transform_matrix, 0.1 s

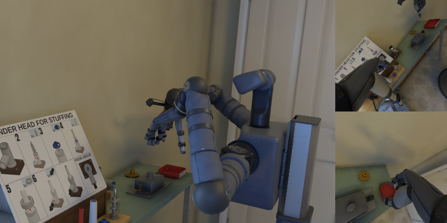R 493 -120 209, 0 -1 -100, 66 -75 0, 22, tips 15 21 125, 15 72 126, 6 44 74, -10 40 66, -21 39 60. L 250 350 317, 0 0 -100, -94 34 0, 96, tips 15 12 123, 21 -106 124, 4 -106 125, -13 -107 122, -28 -104 102. Base. Camera -261 1520 669, 40 -90 -19, -91 -42 7
right matrix: 0.749 0.663 -0.003 0.493 0.663 -0.749 -0.005 -0.120 -0.006 0.002 -1.000 0.209; gripper: 0.022; thumb: 0.015 0.021 0.125; index: 0.015 0.072 0.126; middle: 0.006 0.044 0.074; ring: -0.010 0.040 0.066; little: -0.021 0.039 0.060
left matrix: -0.339 -0.941 0.001 0.250 -0.941 0.339 -0.002 0.350 0.002 -0.001 -1.000 0.317; gripper: 0.096; thumb: 0.015 0.012 0.123; index: 0.021 -0.106 0.124; middle: 0.004 -0.106 0.125; ring: -0.013 -0.107 0.122; little: -0.028 -0.104 0.102
base: 0.000 0.000 0.000

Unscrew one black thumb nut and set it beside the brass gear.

right matrix: 0.749 0.663 -0.004 0.493 0.663 -0.749 -0.006 -0.119 -0.006 0.002 -1.000 0.180; index: 0.015 0.073 0.126; ring: -0.010 0.040 0.067
